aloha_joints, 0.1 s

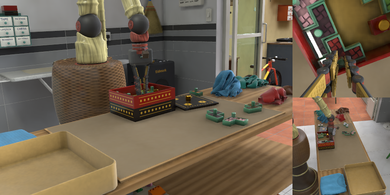R joints 25 4 44 104 1 28 -162, 436 -183 123, 0 1 -100, 69 72 0, 14. Torso joints 273. Base. Camera 1042 -1245 398, -47 85 -24, 88 47 -4
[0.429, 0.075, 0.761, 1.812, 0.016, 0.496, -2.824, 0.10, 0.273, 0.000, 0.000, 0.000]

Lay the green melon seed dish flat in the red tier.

[0.429, 0.080, 0.768, 1.812, 0.002, 0.480, -2.803, 0.00, 0.273, 0.000, 0.000, 0.000]
